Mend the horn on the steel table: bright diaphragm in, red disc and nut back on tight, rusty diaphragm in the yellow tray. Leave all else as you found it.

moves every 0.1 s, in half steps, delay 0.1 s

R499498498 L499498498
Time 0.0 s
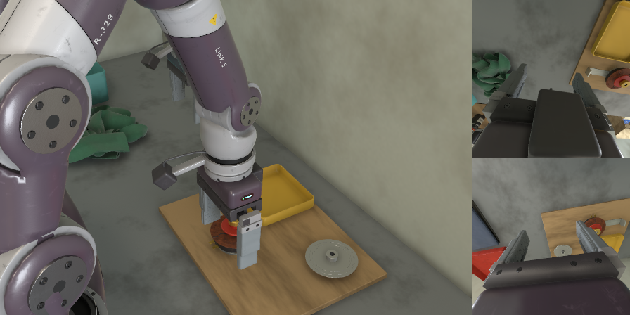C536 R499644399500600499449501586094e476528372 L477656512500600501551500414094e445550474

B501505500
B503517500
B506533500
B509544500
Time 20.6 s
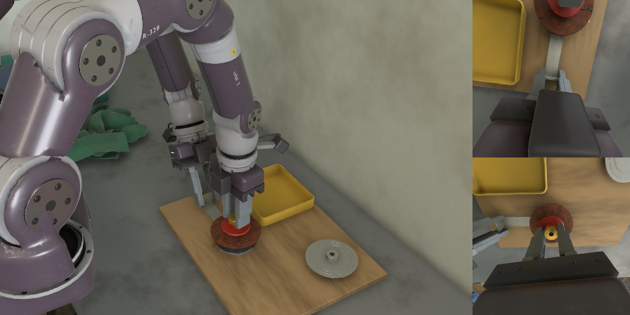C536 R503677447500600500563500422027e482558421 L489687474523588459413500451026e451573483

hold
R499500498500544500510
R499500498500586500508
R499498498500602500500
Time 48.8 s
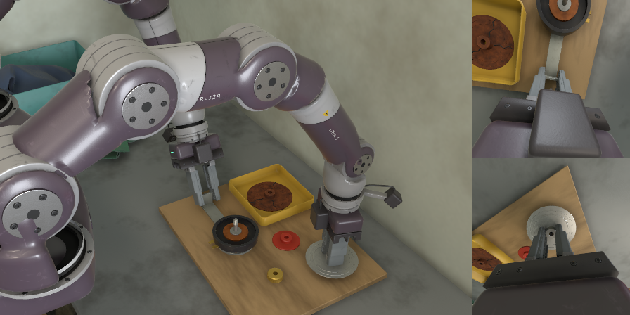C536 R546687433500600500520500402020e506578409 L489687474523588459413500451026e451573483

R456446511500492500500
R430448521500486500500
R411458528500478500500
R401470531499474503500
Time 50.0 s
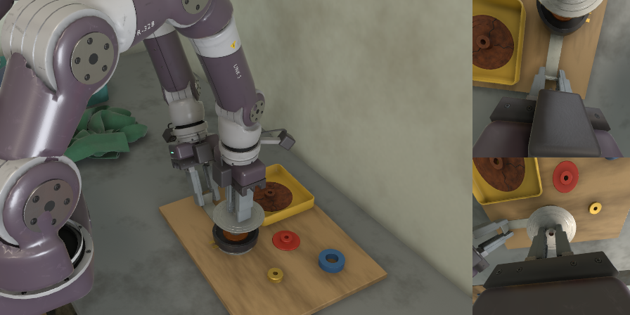C536 R503674446500600500554500416020e481556419 L489687474523588459413500451026e451573483

hold
R499502498
R497500499
hold
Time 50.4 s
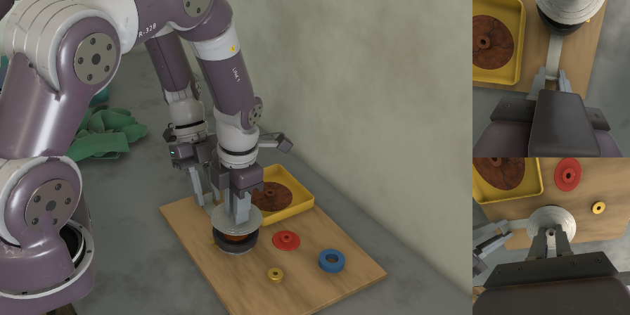C536 R503675447500600500554500416020e481557420 L489687474523588459413500451026e451573483

hold
hold
R499500498
R498502496
R498504496
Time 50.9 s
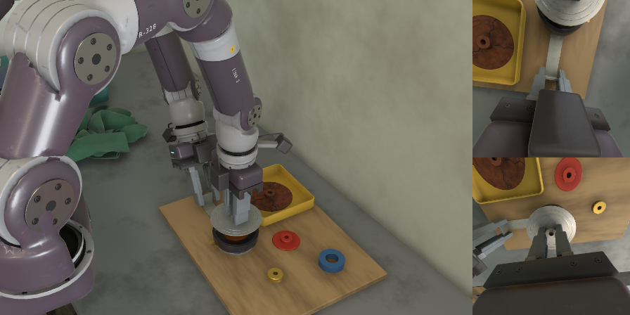C536 R503675447500600500554500416020e481557420 L489687474523588459413500451026e451573483

R499508498
R500510500
R499508498
R499508498
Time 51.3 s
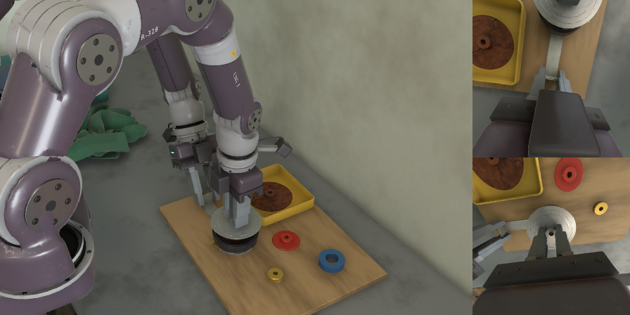C536 R503677447500600500554500416020e482559420 L489687474523588459413500451026e451573483

R499510498
R499510498
R499510498
R499510498
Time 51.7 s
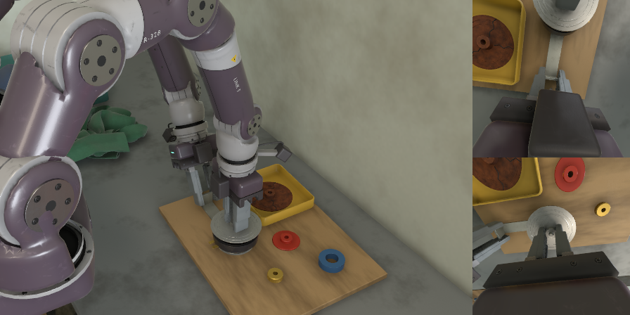C536 R503680447500600500554500416020e482561421 L489687474523588459413500451026e451573483

R499510498
R499510498
R499508498
R498506496
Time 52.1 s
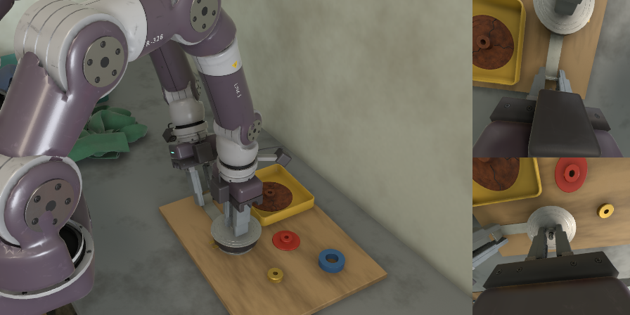C536 R503682447500600500554500416020e483563422 L489687474523588459413500451026e451573483

hold
hold
R499498498
hold
hold
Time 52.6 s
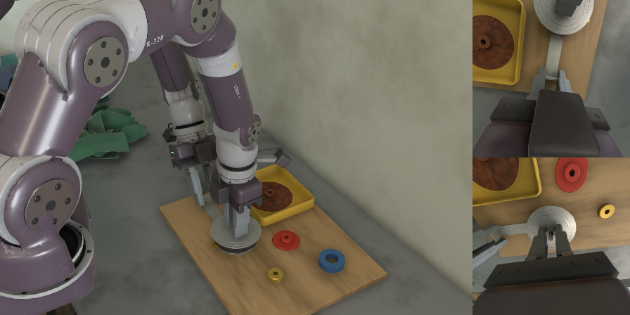C536 R503683446500600500554500416020e483563422 L489687474523588459413500451026e451573483

hold
R499498498500500500520
hold
hold
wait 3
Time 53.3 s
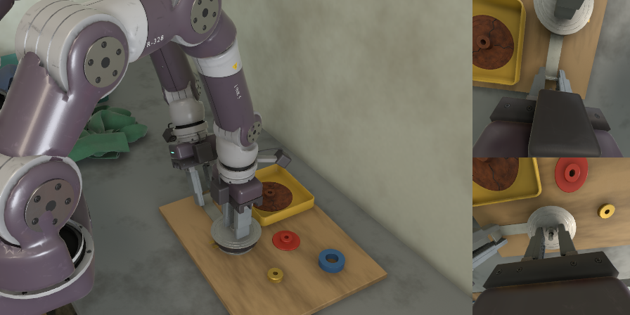C536 R503683446500600500554500416040e483563422 L489687474523588459413500451026e451573483

R499496498
R499486498
R499476498
R497464499
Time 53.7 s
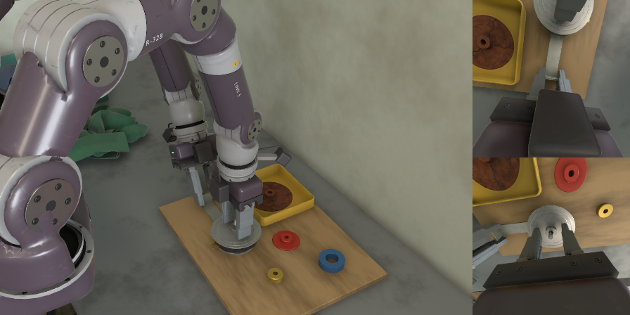C536 R503681446500600500554500416040e483562422 L489687474523588459413500451026e451573483

R504460500500502500500
R522464500500504500500
R547478500500508500500
R574496500500514500500
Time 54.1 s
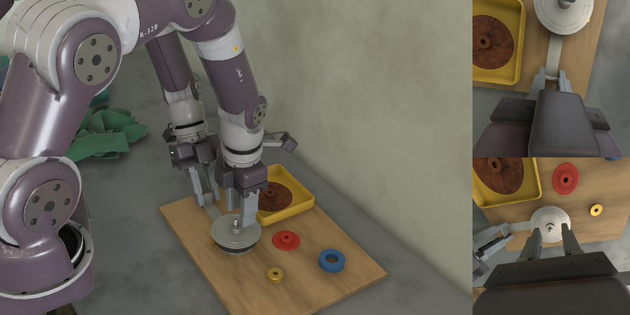C536 R506674447500600500552500414040e482557419 L489687474523588459413500451026e451573483

R587514503500518500500
R582534503500518500500
R565544500500514500500
R536540500
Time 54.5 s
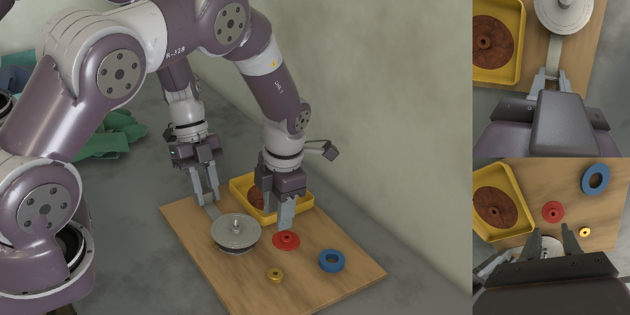C536 R524678447499600500541500409040e491565418 L489687474523588459413500451026e451573483

R513532500501502497500
R502520499
R499510498
R499504498
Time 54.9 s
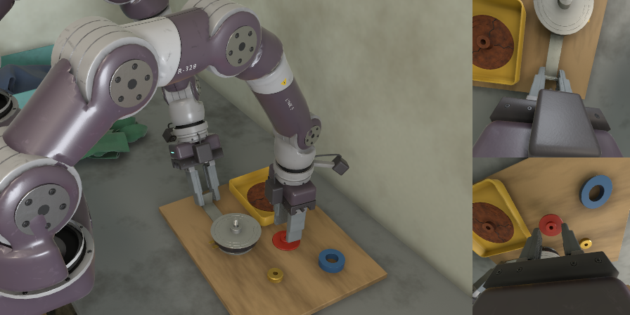C536 R527684447500600500539500408040e495572419 L489687474523588459413500451026e451573483

R499502498
hold
hold
R497508499
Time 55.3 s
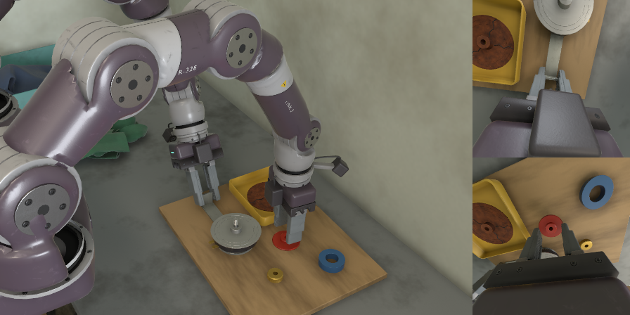C536 R527685447500600500539500408040e495573419 L489687474523588459413500451026e451573483

R497518499
R497520499
R499514498
R499508498
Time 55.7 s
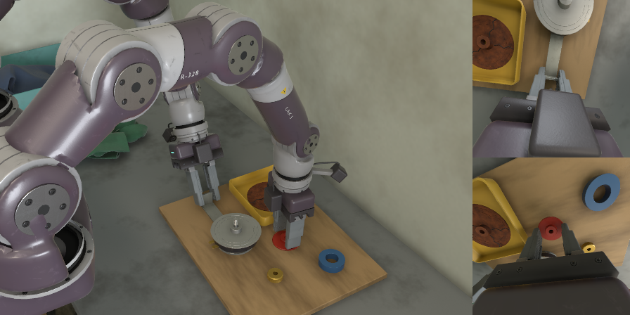C536 R527689447500600500539500408040e496575420 L489687474523588459413500451026e451573483

hold
hold
R499498498500500500460
hold
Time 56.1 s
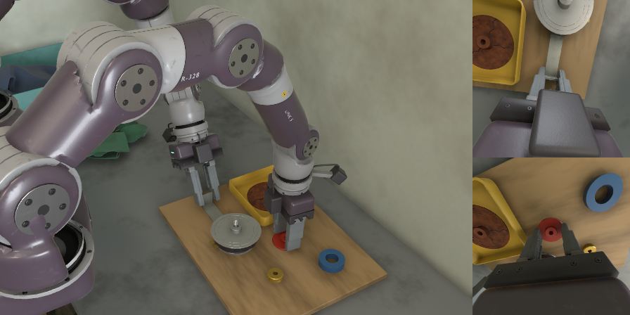C536 R527690447500600500539500408040e496576420 L489687474523588459413500451026e451573483

hold
hold
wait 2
R497480499
R495458498
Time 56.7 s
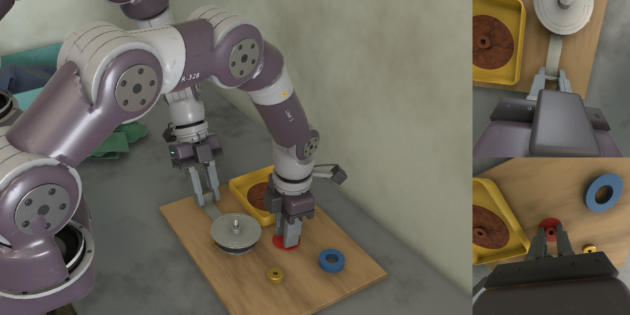C536 R527689447500600500539500408023e496576420 L489687474523588459413500451026e451573483

R484434499
R468422499500498500500
R444432495500490500500
R420452494501482502500
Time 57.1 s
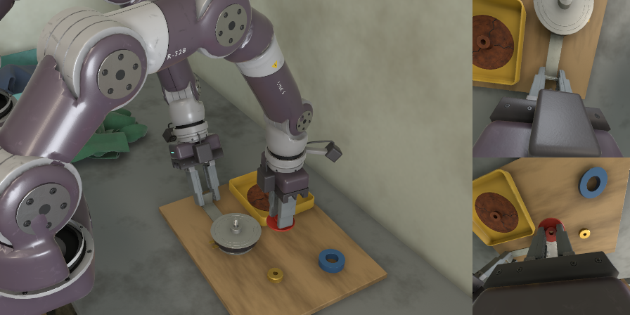C536 R520674447501600500542500409023e489561417 L489687474523588459413500451026e451573483

R412474496499478503500
R419492497498480501500
R445506497
R469514496501496502500
